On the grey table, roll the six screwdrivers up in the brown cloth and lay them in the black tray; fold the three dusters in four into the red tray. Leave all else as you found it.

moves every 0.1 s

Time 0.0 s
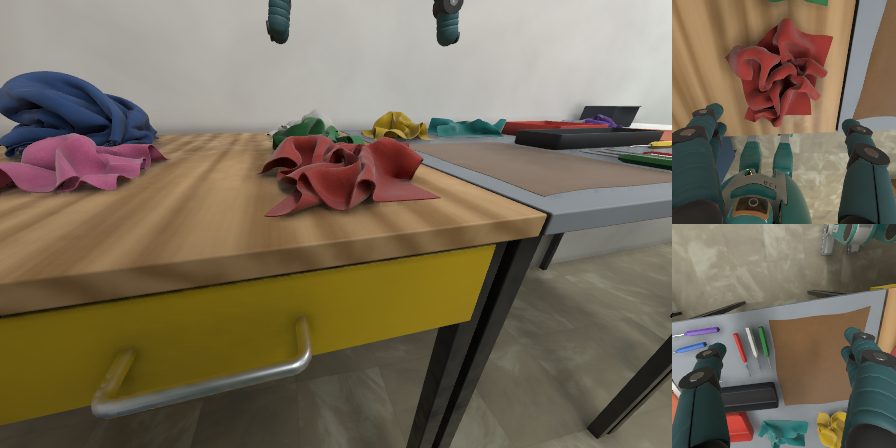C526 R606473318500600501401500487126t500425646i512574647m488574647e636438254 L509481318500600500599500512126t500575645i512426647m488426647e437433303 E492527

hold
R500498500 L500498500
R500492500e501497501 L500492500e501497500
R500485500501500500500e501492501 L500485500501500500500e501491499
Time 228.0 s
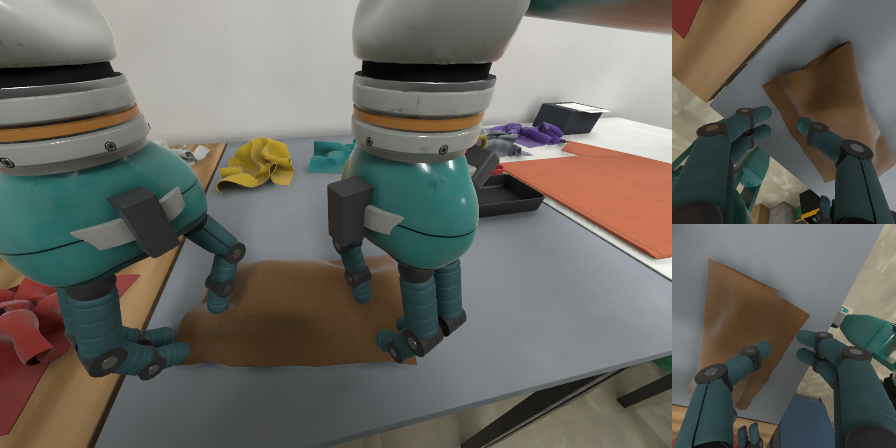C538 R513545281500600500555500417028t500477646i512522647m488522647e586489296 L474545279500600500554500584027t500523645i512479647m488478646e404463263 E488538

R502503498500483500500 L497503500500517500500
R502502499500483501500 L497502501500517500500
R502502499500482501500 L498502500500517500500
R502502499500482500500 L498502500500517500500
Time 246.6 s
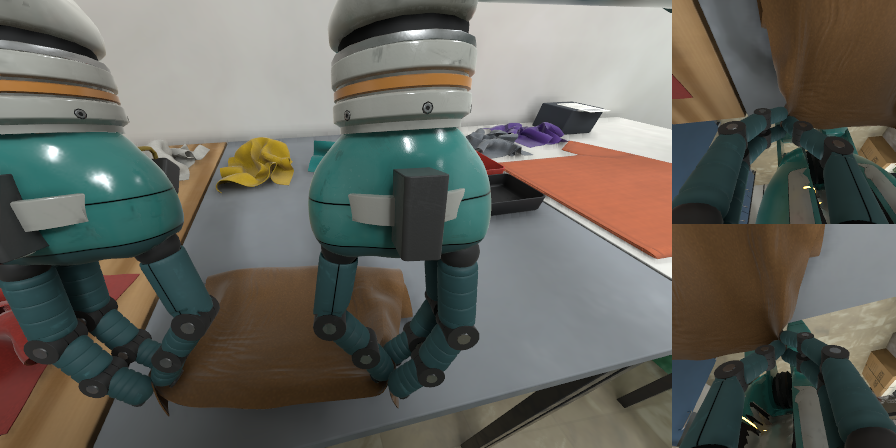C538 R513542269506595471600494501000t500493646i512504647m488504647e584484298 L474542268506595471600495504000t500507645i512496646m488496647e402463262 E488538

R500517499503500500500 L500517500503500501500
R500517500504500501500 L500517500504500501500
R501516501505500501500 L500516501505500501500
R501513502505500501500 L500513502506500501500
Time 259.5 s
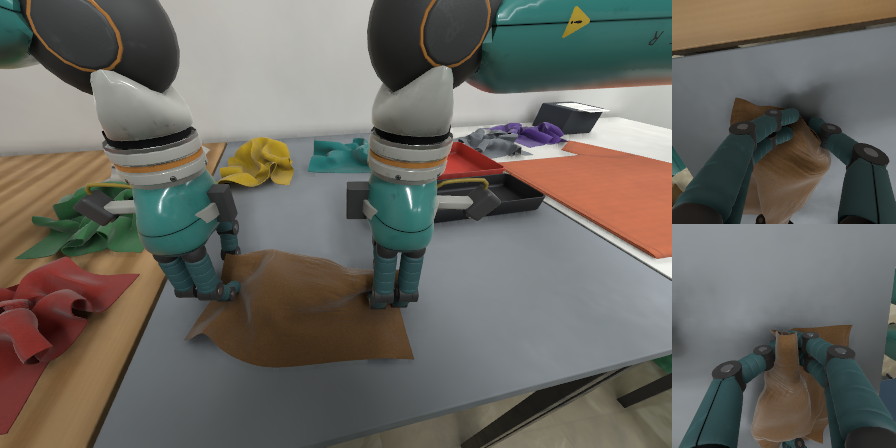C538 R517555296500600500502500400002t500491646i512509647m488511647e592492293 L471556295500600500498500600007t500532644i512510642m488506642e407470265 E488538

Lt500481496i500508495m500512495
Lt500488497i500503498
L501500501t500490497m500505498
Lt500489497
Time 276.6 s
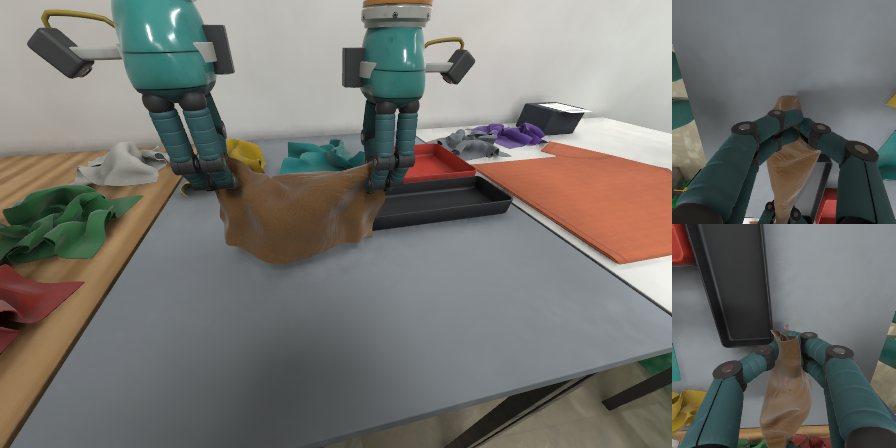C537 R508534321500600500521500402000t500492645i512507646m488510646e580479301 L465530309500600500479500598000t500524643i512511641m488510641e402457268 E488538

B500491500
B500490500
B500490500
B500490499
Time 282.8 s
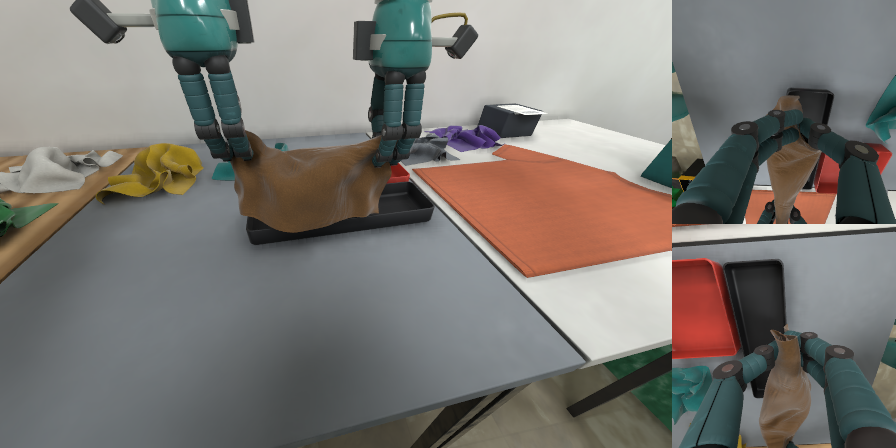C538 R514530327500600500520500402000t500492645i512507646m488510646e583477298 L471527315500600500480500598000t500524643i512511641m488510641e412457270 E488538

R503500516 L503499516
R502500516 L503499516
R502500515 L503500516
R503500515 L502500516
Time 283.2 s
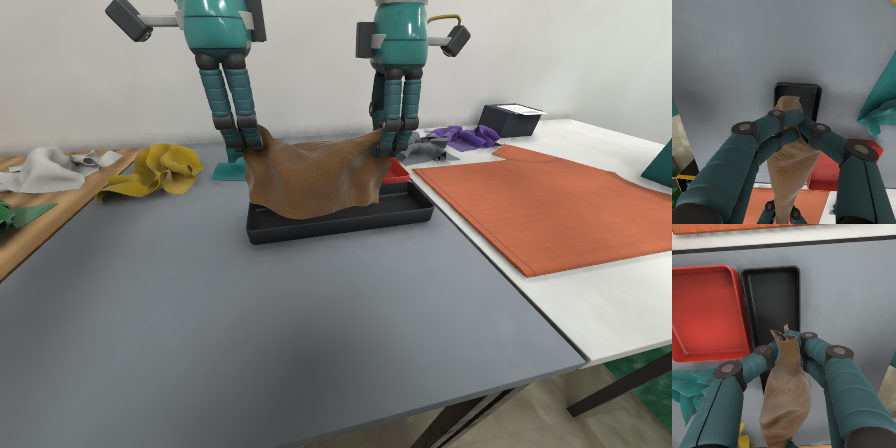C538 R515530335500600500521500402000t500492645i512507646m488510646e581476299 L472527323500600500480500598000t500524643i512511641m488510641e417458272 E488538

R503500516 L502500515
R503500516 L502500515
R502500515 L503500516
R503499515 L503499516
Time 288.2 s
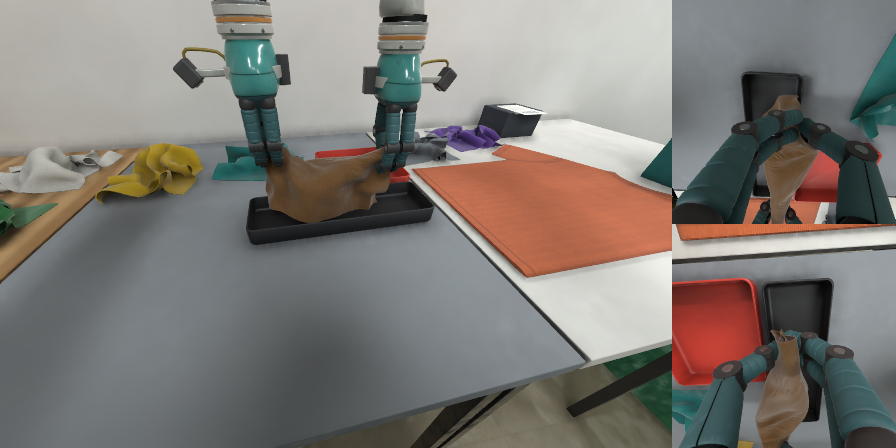C538 R519541344500600500520500402000t500492645i512507646m488510646e578480299 L475537334500600500480500598000t500524643i512511641m488510641e428466276 E488538

hold
R500500500
hold
hold
R500500500
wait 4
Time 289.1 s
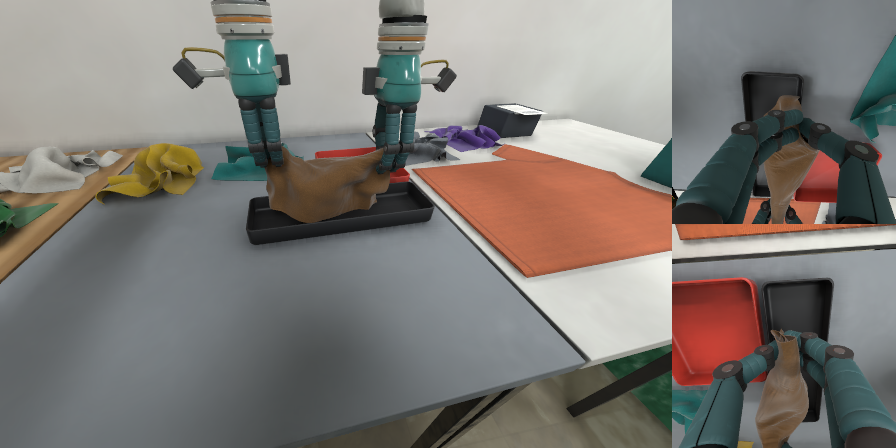C538 R519541344500600500521500402000t500492645i512507646m488510646e578481299 L475537334500600500480500598000t500524643i512511641m488510641e428466276 E488538

hold
hold
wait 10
R500501500 L500500499
R500502499 L500502498
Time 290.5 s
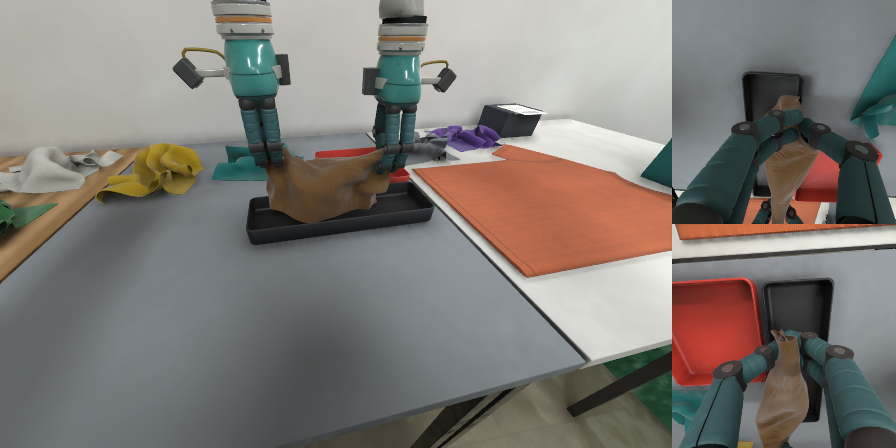C538 R519541344500600500521500402000t500492645i512507646m488510646e578481299 L475537333500600500480500598000t500524643i512511641m488510641e428466276 E488538

R500503498 L500503498
R501503498 L501504497
R501502498 L501504496
R501502498 L501503496
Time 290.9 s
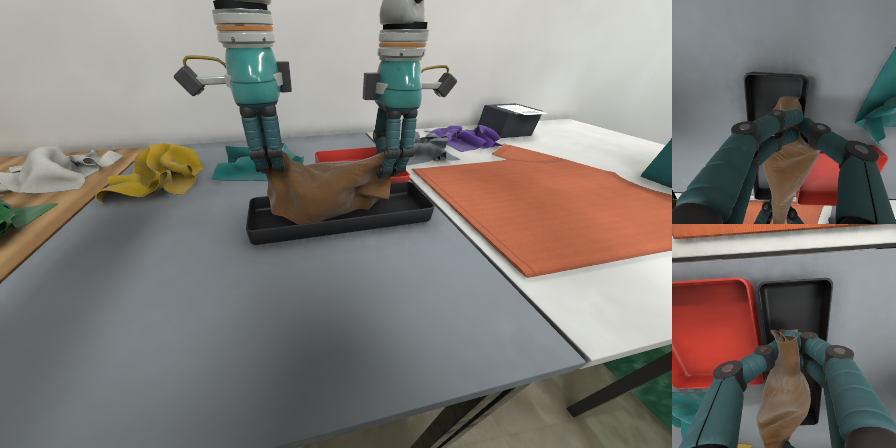C538 R519543344500600500521500402000t500492645i512507646m488510646e579481298 L475539332500600500480500598000t500524643i512511641m488510641e427467276 E488538

R500502497 L501502496
R500502496 L501503495
R501502496 L501503495
R501502497 L501502495
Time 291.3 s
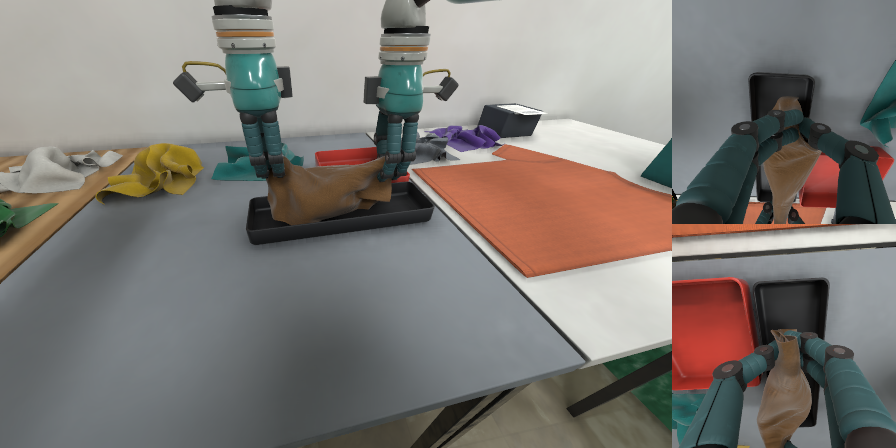C538 R519544342500600500521500402000t500492645i512507646m488510646e580482298 L476540330500600500480500598000t500524643i512511641m488510641e426467275 E488538

R501502497 L501501495
R501501496 L501502495
R501501496 L501502495
R501502496 L501502495
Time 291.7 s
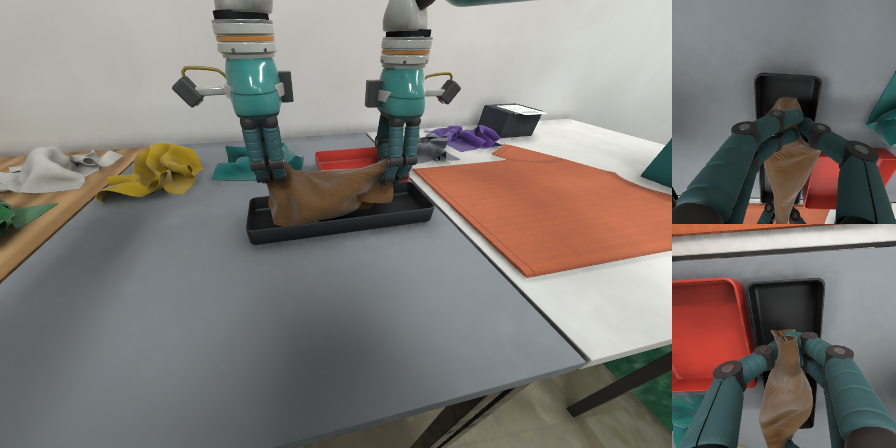C538 R519544341500600500521500402000t500492645i512507646m488510646e581482298 L476541328500600500480500598000t500524643i512511641m488510641e425467275 E488538

R501502496 L501501495
R501501496 L501502495
R500501496 L501502495
R500502496 L501502495
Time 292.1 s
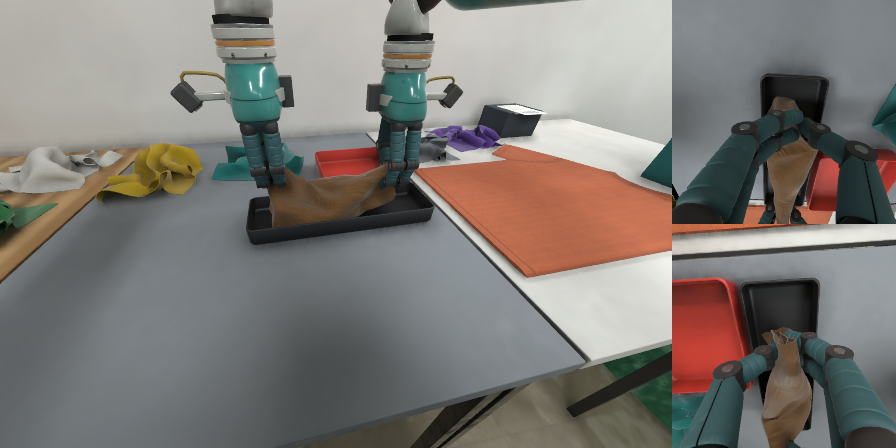C538 R520545339500600500521500402000t500492645i512507646m488510646e582483297 L477542326500600500480500598000t500523643i512511640m488510641e424468275 E488538

R501501497 L501501496
R501501498 L501501496
R500501498
L500500499
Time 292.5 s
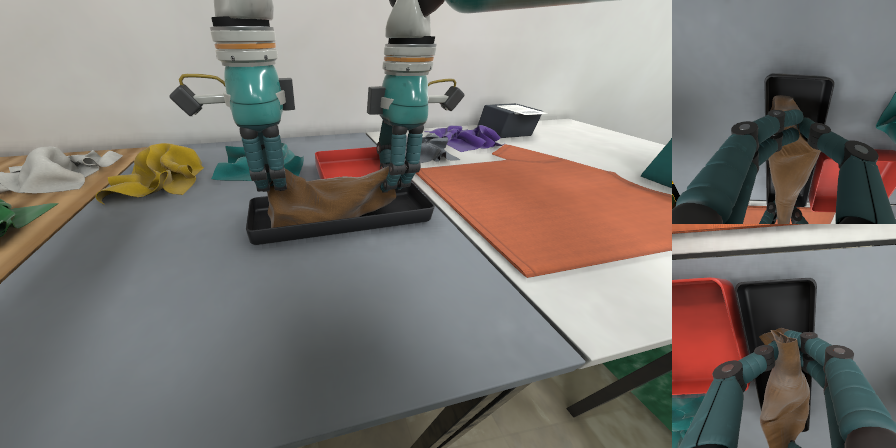C538 R520546338500600500521500402000t500492645i512507646m488510646e583483297 L477542325500600500480500598000t500523643i512511640m488510641e423468274 E488538

R500500499 L500500499
hold
hold
hold
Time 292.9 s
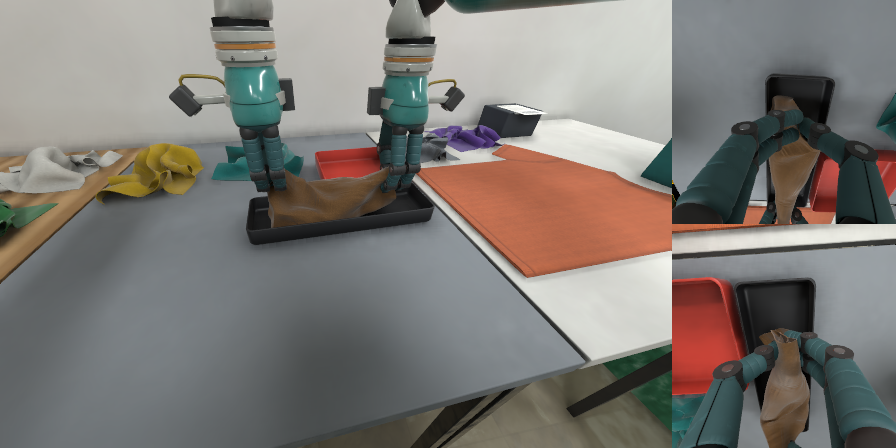C538 R520546337500600500521500402000t500492645i512507646m488510646e583483297 L477543324500600500480500598000t500523643i512511640m488510641e423468274 E488538

R500501500 L500501500
R500502500 L500502499
R500503499 L500503499
R500504499 L500503499
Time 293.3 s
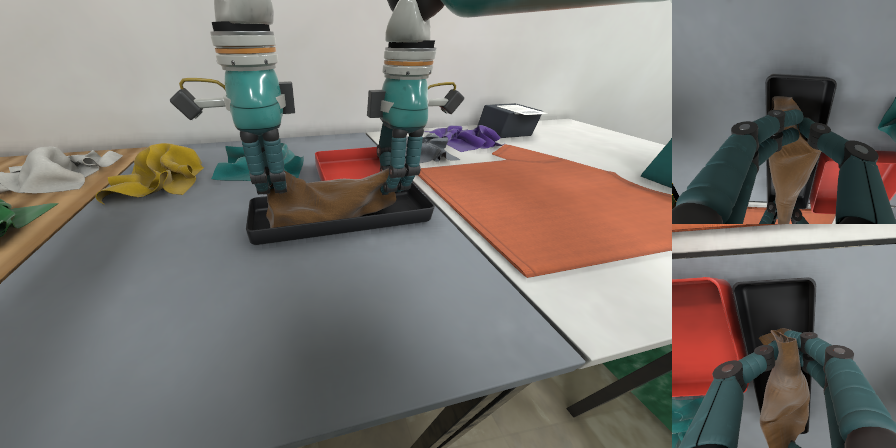C538 R520547337500600500521500402000t500492645i512507646m488510646e583484297 L477543324500600500480500598000t500523643i512511640m488510641e423468274 E488538

R500505499 L500504499
R501505500 L499505499
R501505501 L498505499
R500505501 L497504500
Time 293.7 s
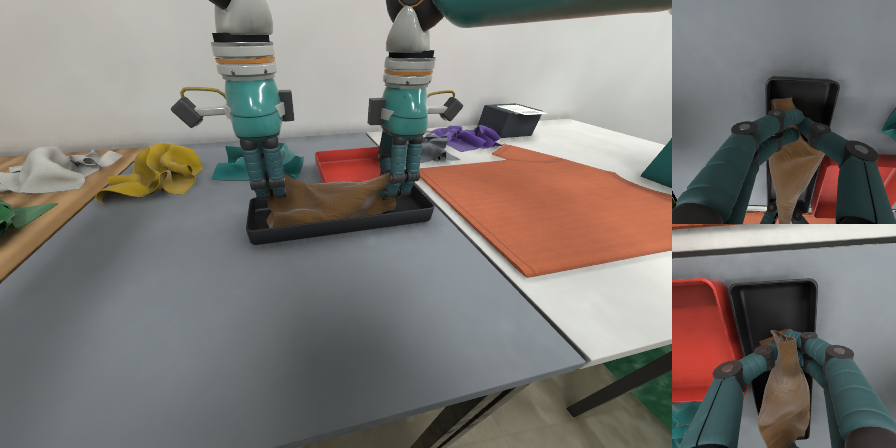C538 R520549337500600500520500402000t500492645i512507646m488510646e583485297 L476545324500600500480500598000t500523643i512511640m488510641e422469274 E488538

R500505501 L497504500
R500504501 L497504500
R500504501 L497504500
R501504501 L497504501
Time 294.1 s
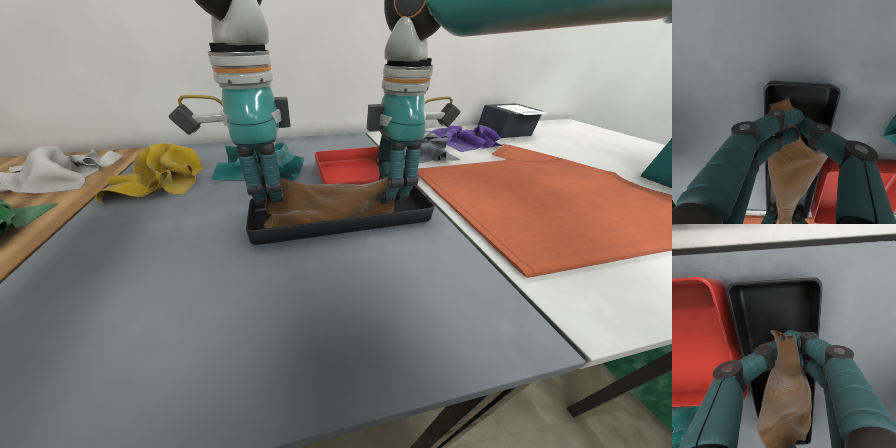C538 R520551338500600500521500402000t500492645i512507646m488510646e583486296 L475547324500600500480500598000t500523643i512511640m488510641e422470274 E488538

R501503501 L497504501
R500503502 L497504501
L497504501
R500502501 L496504501
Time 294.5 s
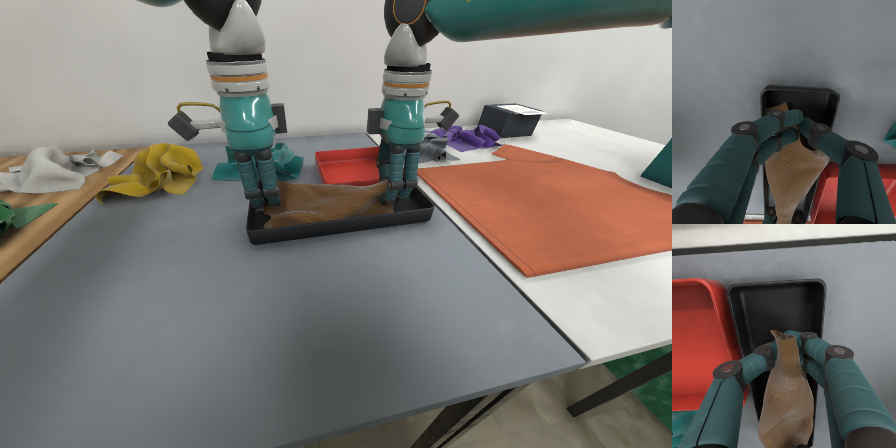C538 R520552338500600500521500402000t500492645i512507646m488510646e582486296 L474549324500600500480500598000t500523643i512511640m488510641e421471274 E488538

R500502501 L496504501
R500502501 L496504501
R500501501 L497503501
R500501501 L498502501
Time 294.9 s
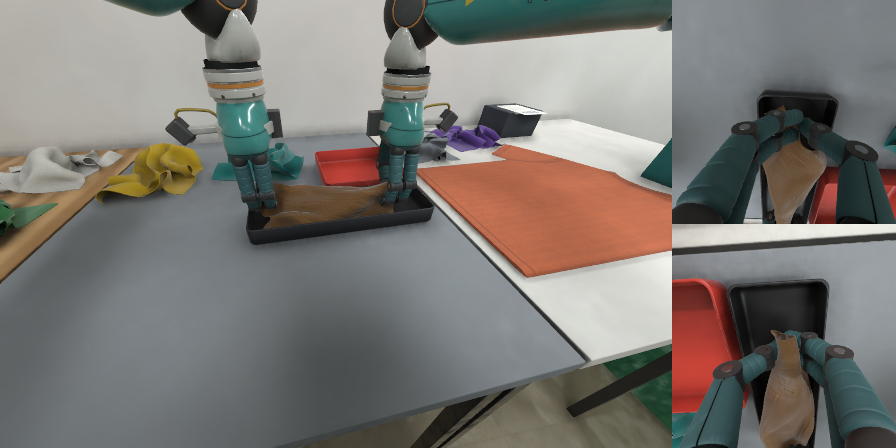C538 R520553339500600500521500402000t500492645i512507646m488510646e582487296 L472551325500600500480500598000t500523643i512511640m488510641e421472273 E488538

L499502500
R500500501 L499501500
hold
hold
R500500500 L500500500
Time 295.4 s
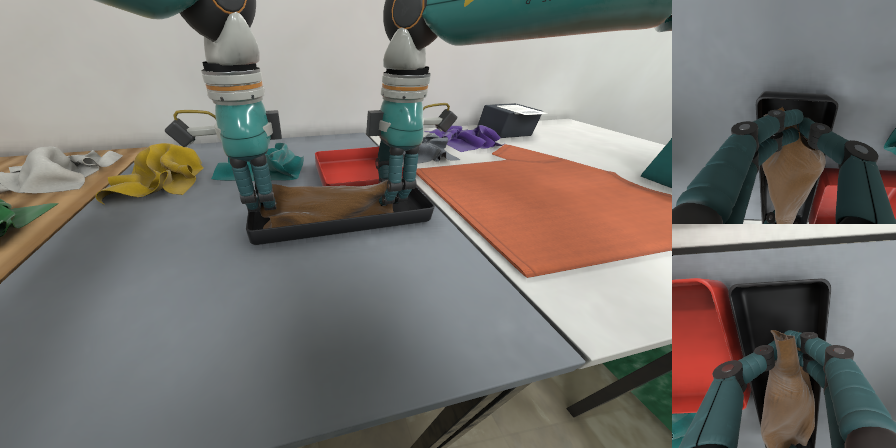C538 R520553339500600500521500402000t500492645i512507646m488510646e582487296 L472551325500600500480500598000t500523643i512511640m488510641e420472273 E488538

hold
Rt500520489i500484492
R500499500t500510494i500493496m500493496 L499500501t500495498i500493502m500494501
R501497500t500491499i500510499m500508499 L498498502t500502501i500478505m500475505
R501495501t500479500i500519500m500519500 L497497503t500507502i500466506m500463505
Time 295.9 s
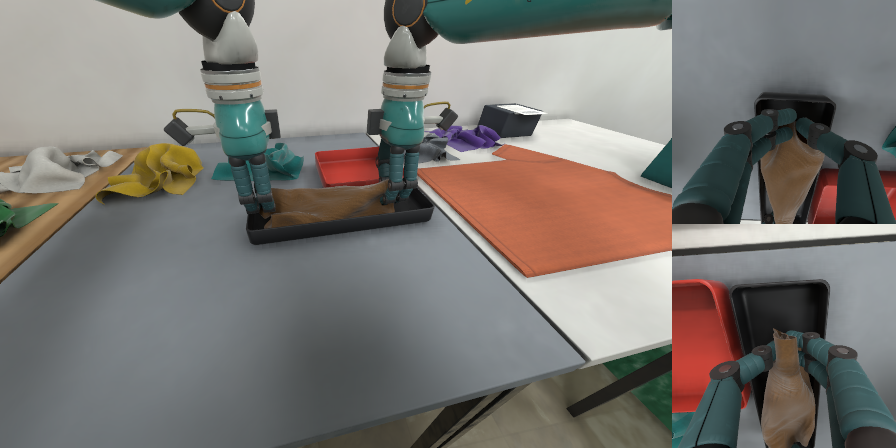C538 R521552339500600500520500402006t500489644i512511645m488513645e582486296 L471550325500600500480500598008t500523643i512500644m488497644e420472273 E488538

R501494501t500476501i500523501m500520501 L496495503t500509503
R502494501t500483501i500516501 L495495502i500479502m500480502
R503494501t500493500i500507500m500506500 L495495502i500486501
R503495500t500499500 L495495501m500496500
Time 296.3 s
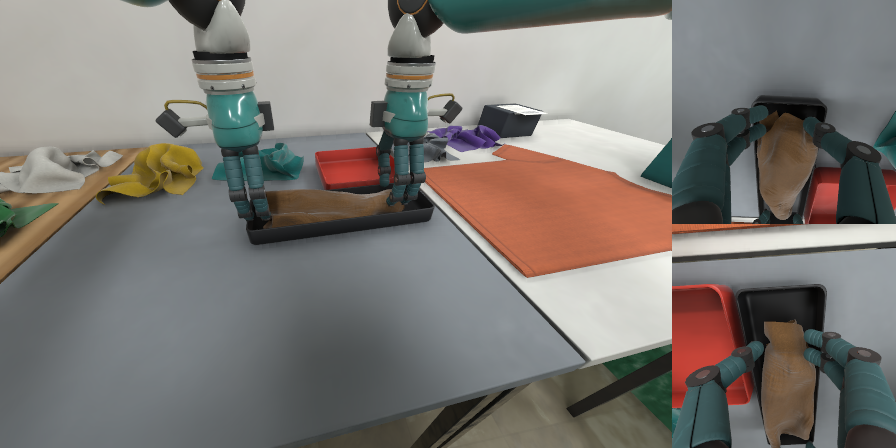C538 R522550340500600500520500402044t500468645i512530647m488530646e583485297 L469548326500600500480500598041t500530646i512473647m488472647e419471273 E488538

R503495500 L494495501
R503494501 L494495501
R503494501 L495495501m500499500
R503494501 L495495501
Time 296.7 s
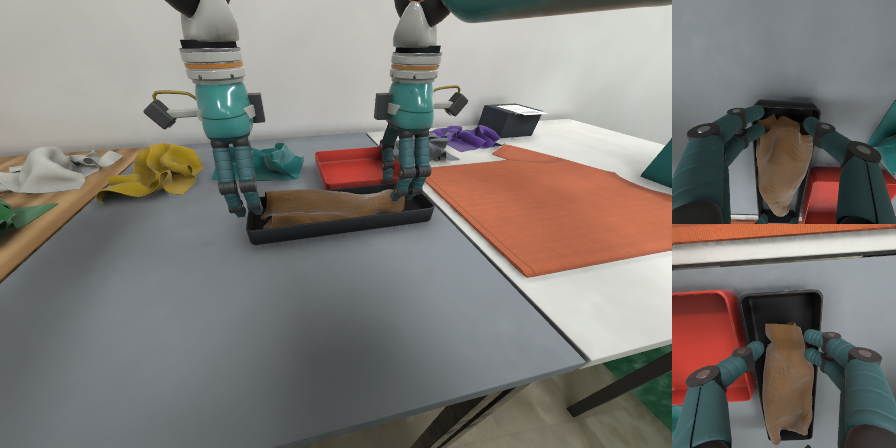C538 R523548340500600500520500402044t500469645i512530646m488530646e584484297 L467546327500600500480500598043t500531646i512470647m488471647e418470273 E488538

R503494501 L495494500
R504493501 L496494500
R504493501 L496494500
R503494501 L496495500
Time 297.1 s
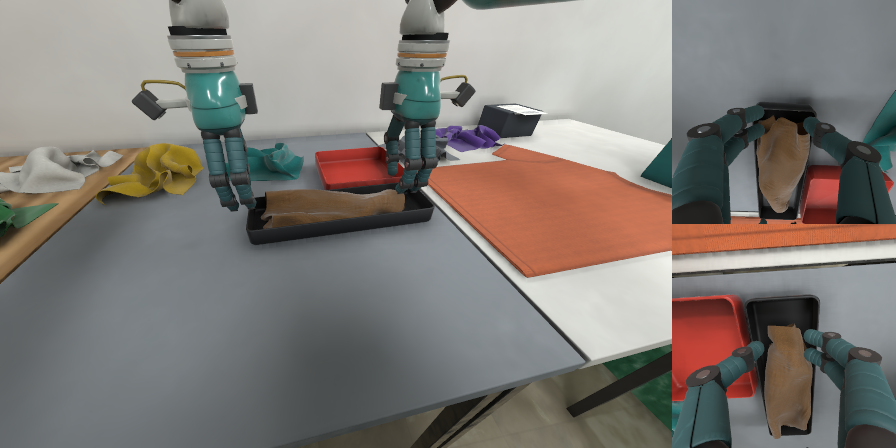C538 R524545340500600500520500402044t500469645i512530646m488530646e585482296 L465544327500600500480500598044t500531646i512470647m488470647e416468272 E488538

R503494500 L496495500
R504493500 L496494500
R504493501 L496494500
R504493501 L496494500
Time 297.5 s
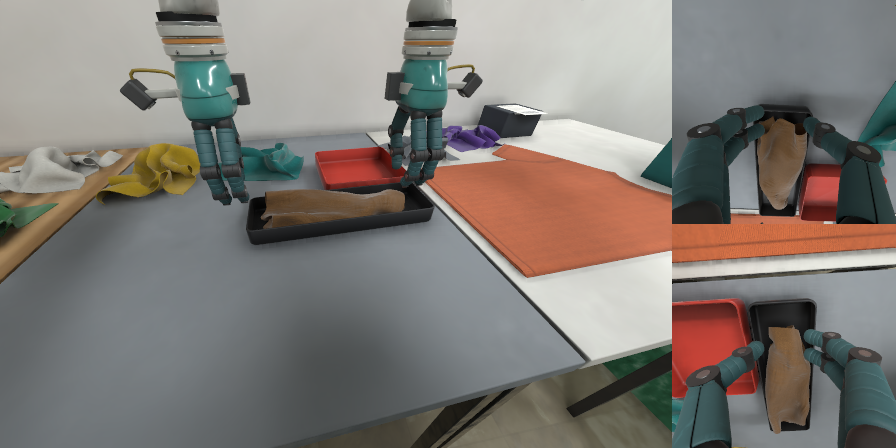C538 R526542340500600500520500402044t500469645i512530646m488530646e587481296 L463541327500600500480500598044t500531646i512470647m488470647e414467272 E488538

R503493501 L496495500
R502494501 L497495500
R502496501 L498496500
R502497500 L498497500
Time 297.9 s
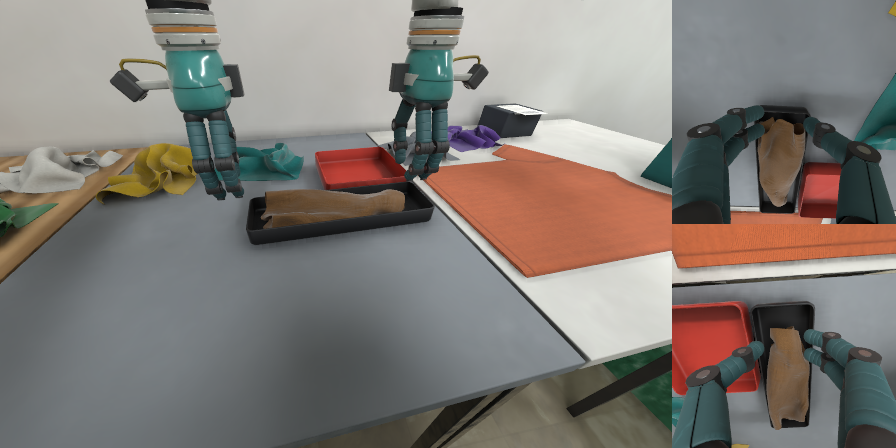C538 R527540341500600500520500402044t500469645i512530646m488530646e588480296 L462539327500600500480500598044t500531646i512470647m488470647e413466271 E488538

R501497500
L499499500
hold
hold
hold
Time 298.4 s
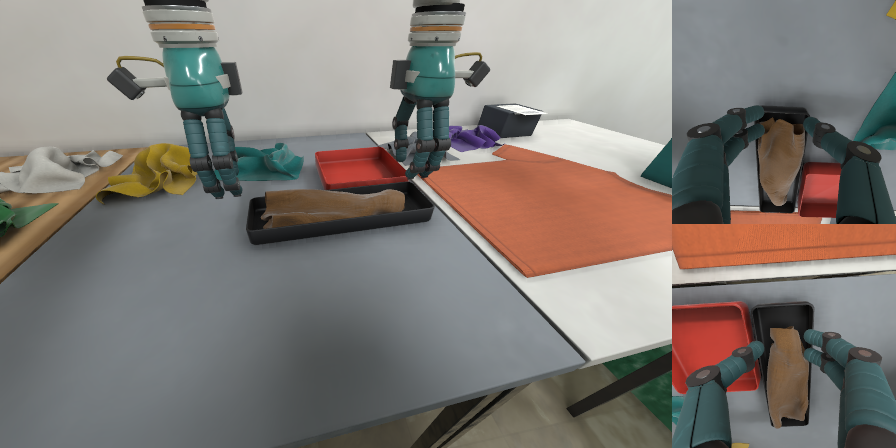C538 R527539341500600500520500402044t500469645i512530646m488530646e588479296 L462539327500600500480500598044t500531646i512470647m488470647e413465271 E488538

R497499500500496500500t500505500i500495500m500495500 L498499501500504500500t500495500i500506500m500505500
R492498501500492500500 L496498502500508500500
R487497501500487500500t500505500i500495500 L494497502500512500500t500498500i500502500m500502500
R484497501500483500500i500498500m500499500 L493496502500516500500t500494499i500505499m500505499
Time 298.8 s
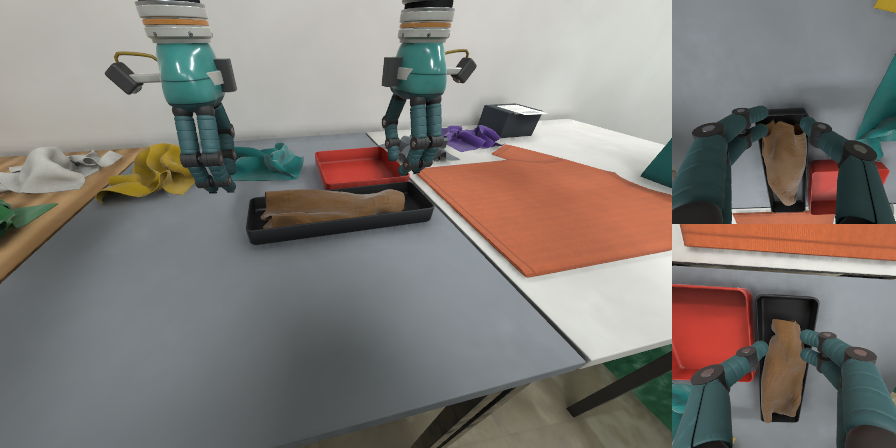C538 R524538341500600500532500405035t500474645i512525646m488526646e585479297 L460538327500600500491500600035t500527646i512475647m488474647e412465271 E488538

R483496501500482500500t500509498i500494499m500494499 L492496503500518500500t500499500i500501500m500501500
R482495501500482500500t500503500i500498500m500498500 L493496503500519500500t500494499i500505499m500505499
R482496501500482500500t500499500i500500501 L493496503500518500500t500501500i500499500m500500501
R482496502500482500500t500496501i500502501 L492496503500518500500i500499500
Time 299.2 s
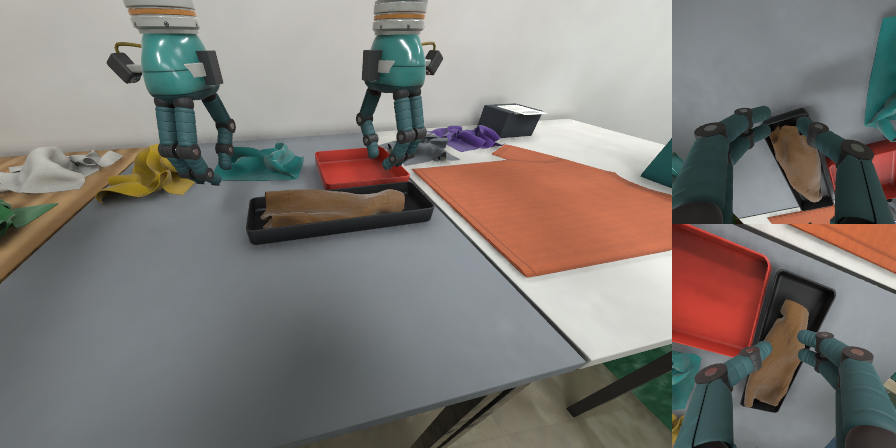C538 R516536342500600500559500419029t500477645i512523647m488523646e578478299 L457536329501600500522500598029t500523645i512477646m488477647e411465270 E488538

R482495502500482500500i500501500 L492496503500518501500m500499500
R482495502500482501500 L492495503500518501500
R482495501500482501500 L492495503500518500500
R483496501500482500500 L492495503500518500500
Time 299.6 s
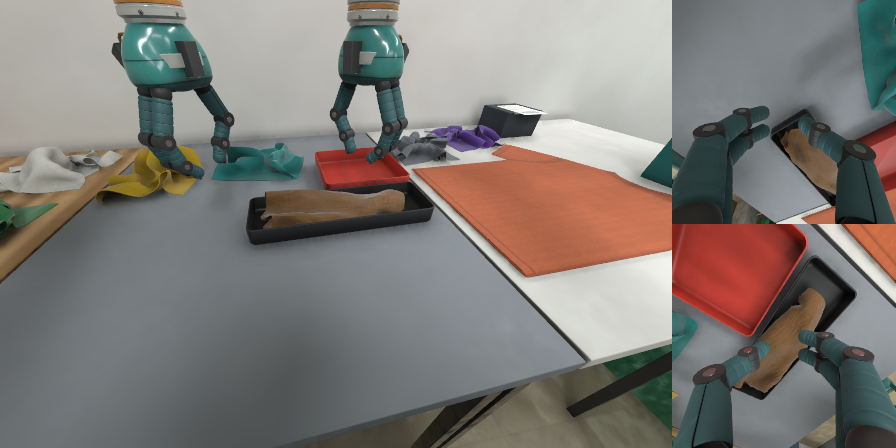C538 R508534342500600500579500438031t500475645i512524647m488523646e571476301 L453534330500600500547500588032t500525645i512476646m488476646e410464270 E488538

R482496501500482500500 L492496503500518500500
R482496501500482500500 L492496503500518500500
R483496502501482500500 L492496503500518500500
R483495502501482500500 L493495503500518500500
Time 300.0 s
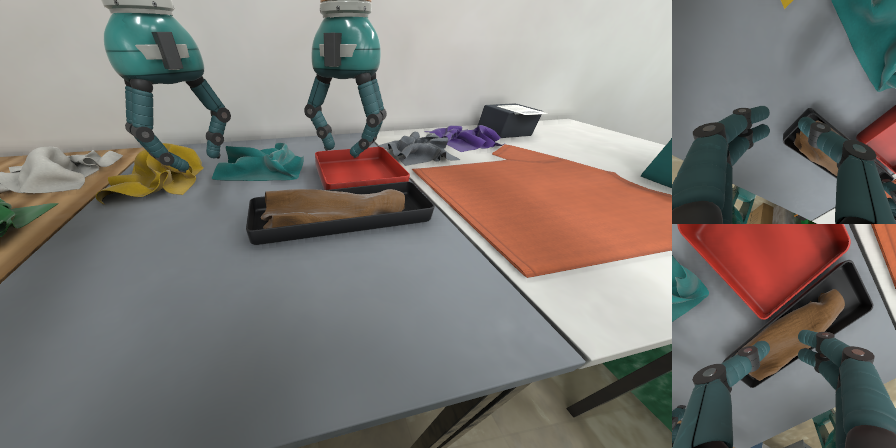C538 R501532343500600500591500459031t500475645i512524647m488523646e564475301 L450532331500600500567500574032t500525645i512476646m488476646e409463269 E488538

R482495501500482501500 L493495503500518500500
R482495501500482501500 L492496502500518500500
R482496501500482500500 L492496503500518500500
R483496502500482500500 L492496503500518500500
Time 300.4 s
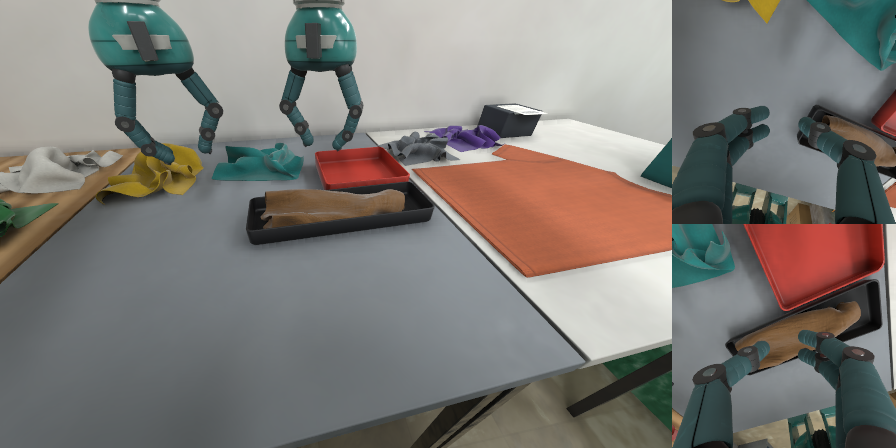C538 R492530343500600500599500489031t500475645i512524647m488523646e556473302 L446530333500600500586500550032t500525645i512476646m488476646e408463269 E488538

R483496502500482500500 L492495503500518500500
R483496501500482500500 L493495503500517500500
R485496501500485500500 L494496502500515500500
R489497501500488500500 L495497502500512500500
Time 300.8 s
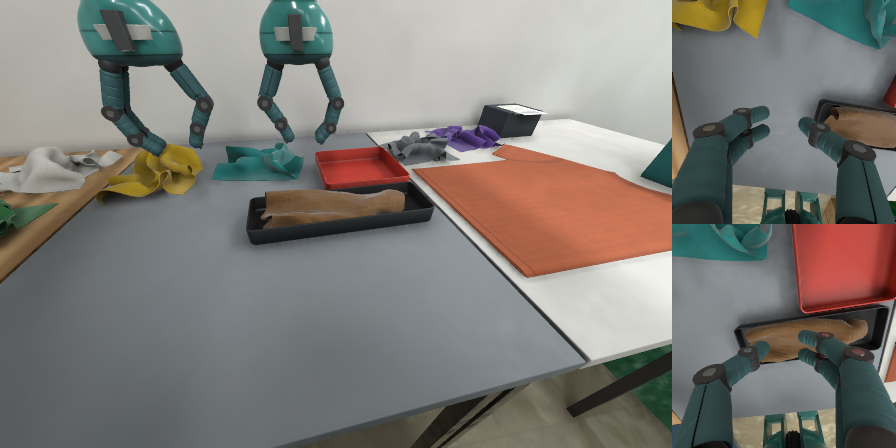C538 R486528344500600500599500513031t500475645i512524647m488523646e547471301 L443528334500600500596500528032t500525645i512476646m488476646e407462268 E488538

R492498501500491500500 L496498502500508500500
R494498500500494500500 L498499501500505500500
R497499500 L499499500500503500500
L499500500
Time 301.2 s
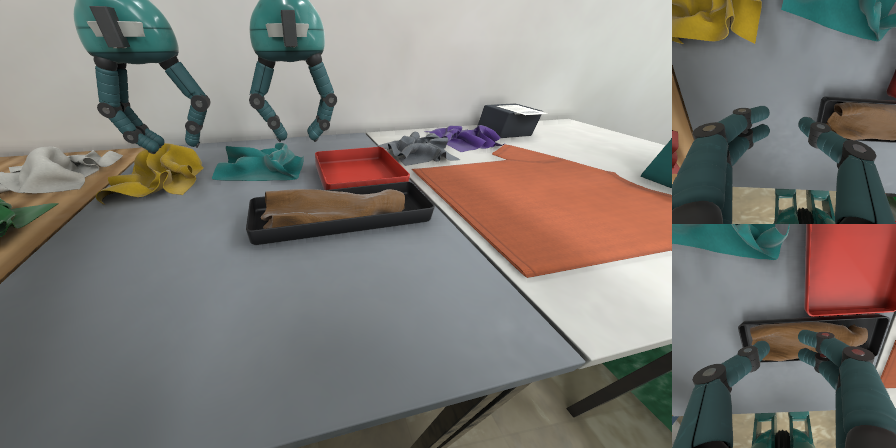C538 R483528344501600499598500521031t500475645i512524647m488523646e544471300 L442528334500600500598500521032t500525645i512476646m488476646e407462268 E488538

hold
hold
B501502500
B504509500
B508516500
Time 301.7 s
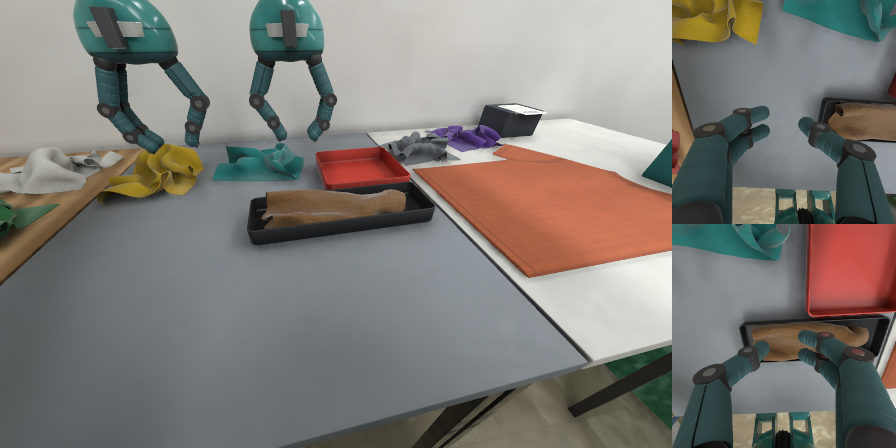C538 R484528346500600500598500522031t500475645i512524647m488523646e544471303 L443528335500600500597500522032t500525645i512476646m488476646e408463269 E488538

R497501501500500500500 B510518500
B508515500
hold
hold
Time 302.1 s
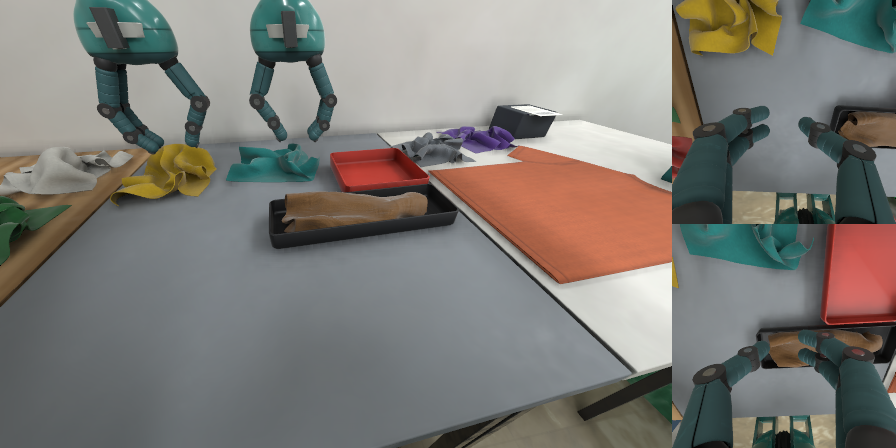C540 R487526344501600499598500522031t500475645i512524647m488523646e548469300 L445527334500600500598500522032t500525645i512476646m488476646e412460267 E488538

B500500500
hold
B501503500
B502504501
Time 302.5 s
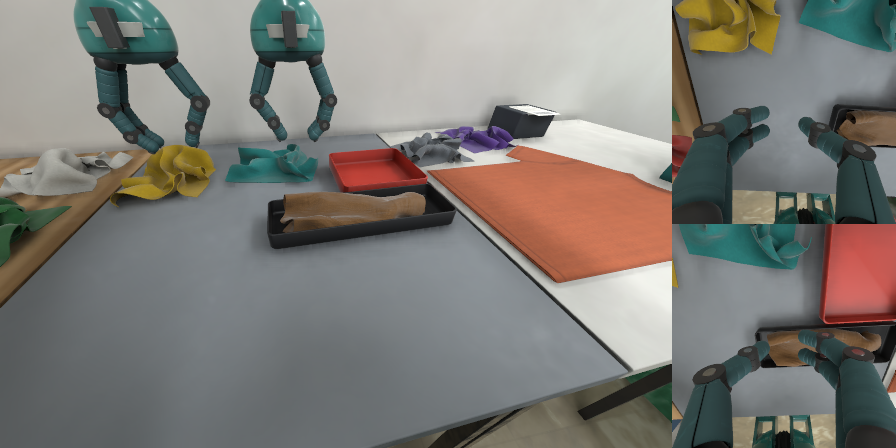C539 R487526344500600500598500522031t500475645i512524647m488523646e547469301 L445526334500600500598500522032t500525645i512476646m488476646e411461267 E488538

B503505500
B503505500
B503506500
B503507500
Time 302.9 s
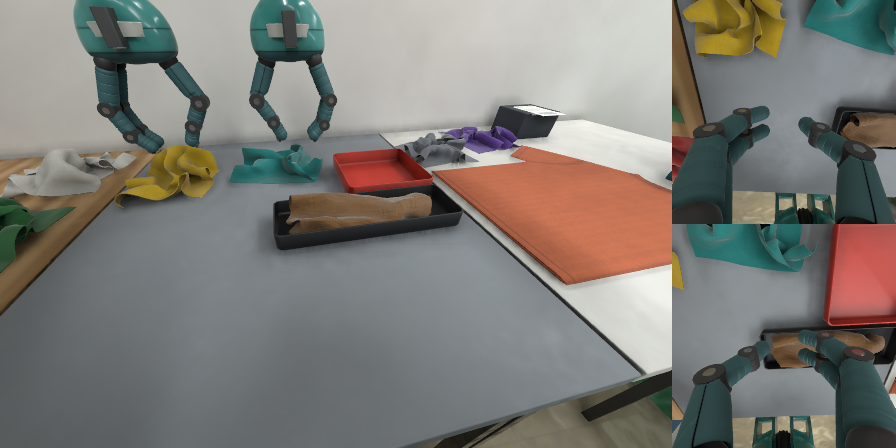C539 R486526344500600500598500522031t500475645i512524647m488523646e547469301 L445526334500600500598500522032t500525645i512476646m488476646e410460267 E488538

B504507500
B504508500
R500500500 B504508500
L500500500 B504508500
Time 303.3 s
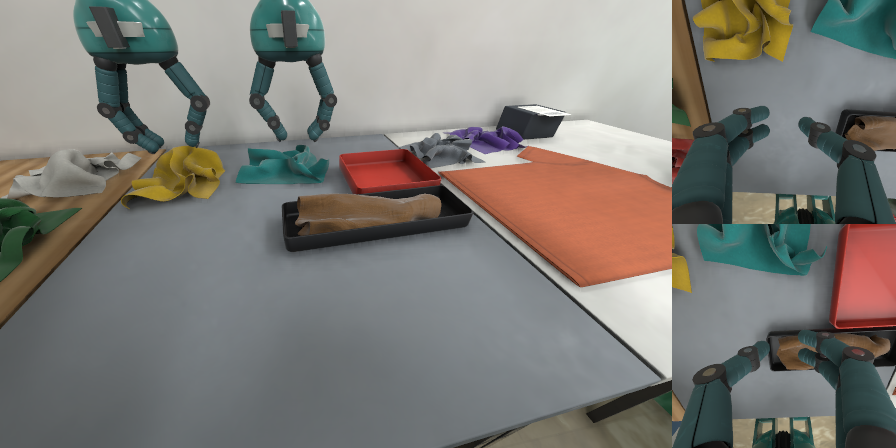C538 R484528343500600500598500522031t500475645i512524647m488523646e545471299 L443528332500600500598500522032t500525645i512476646m488476646e408462266 E488538

B505509500
B505510500
B505509500
B505509501
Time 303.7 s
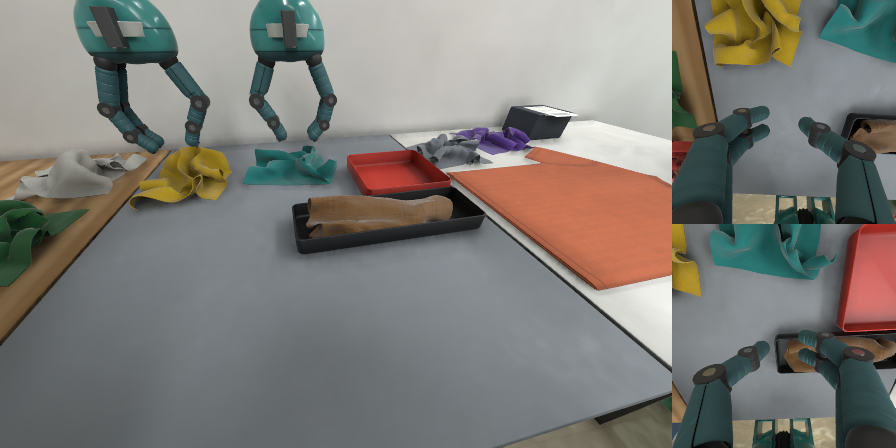C537 R486523344500600500598500521031t500475645i512524647m488523646e547466301 L445523334500600500598500522032t500525645i512476646m488476646e410457268 E488538

B505510501
B505510500
B504509500
B504509500
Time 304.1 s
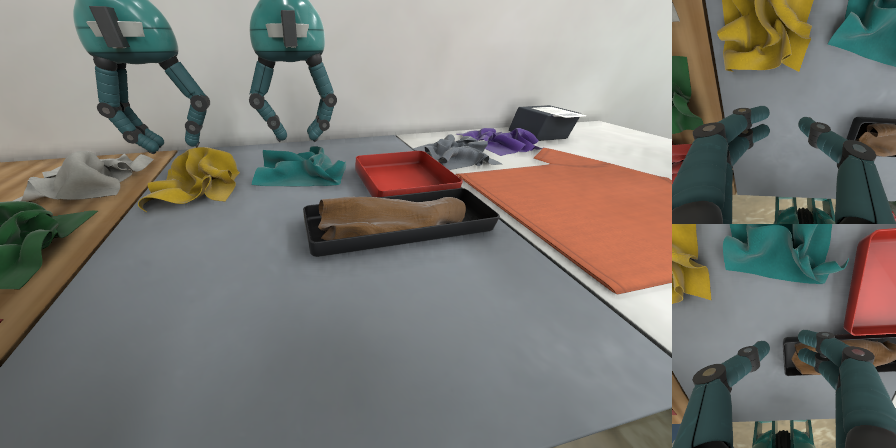C538 R482525346500600500598500521031t500475645i512524647m488523646e543468302 L441525336500600500598500521032t500525645i512476646m488476646e406459270 E488538

B505509500
B505509500
B504508500
B504508500
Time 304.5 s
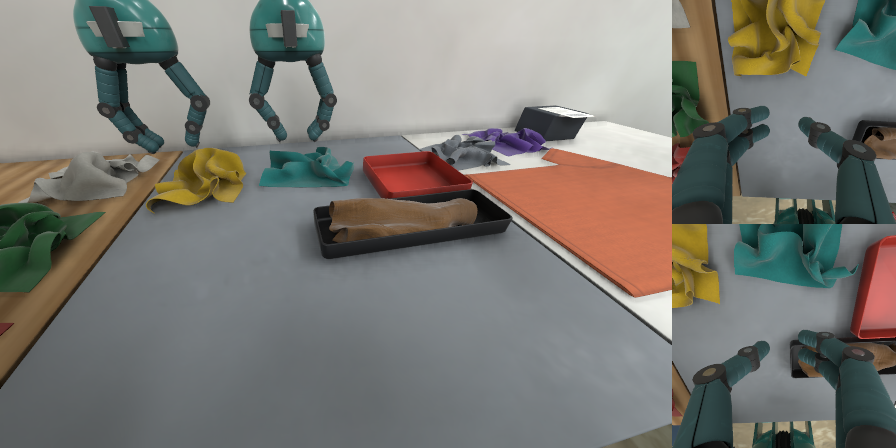C538 R485526345500600500598500520031t500475645i512524647m488523646e545469300 L443526335500600500598500520032t500525645i512476646m488476646e407460269 E488538

B504508500
B504507500
B503506500
B503505500
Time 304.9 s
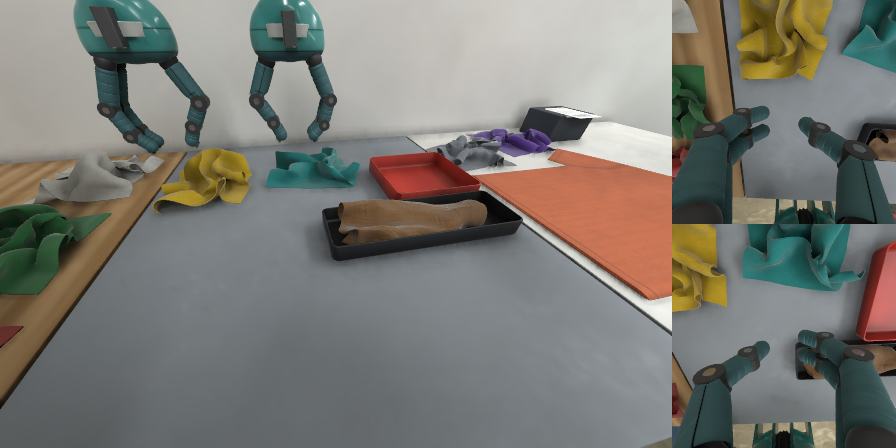C538 R485524344500600500598500520031t500475645i512524647m488523646e545467300 L444524334500600500598500521032t500525645i512476646m488476646e408459268 E488538

B502505500
B502504500
B502504500
hold
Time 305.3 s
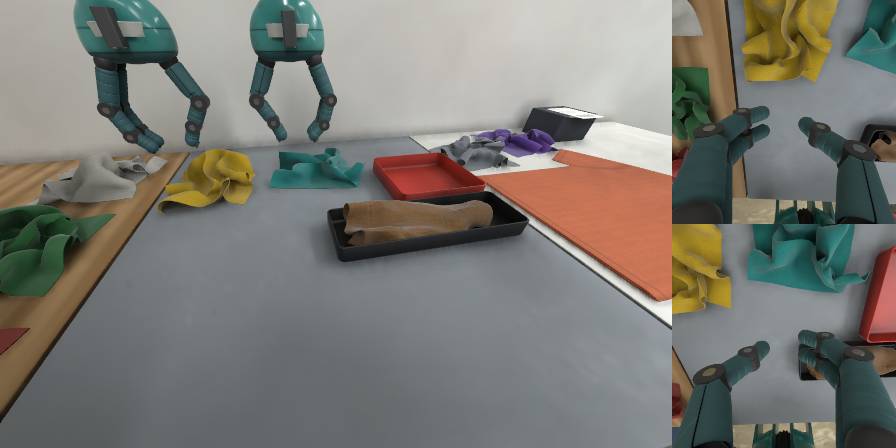C538 R486529345500600500598500521031t500475645i512524647m488523646e547472302 L445529335500600500598500522032t500525645i512476646m488476646e410464269 E488538

B501502500
hold
hold
hold
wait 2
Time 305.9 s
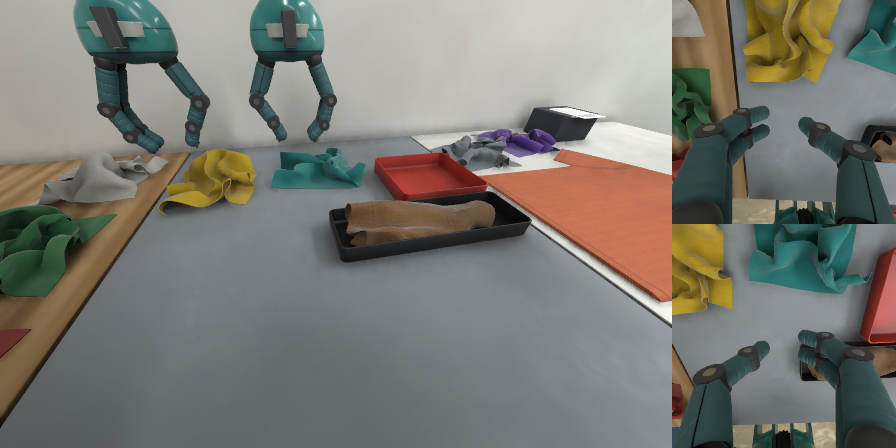C538 R486529345500600500598500521031t500475645i512524647m488523646e547472301 L445529335500600500598500522032t500525645i512476646m488476646e410464268 E488538

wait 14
E508501
E526501
E545500
E549500
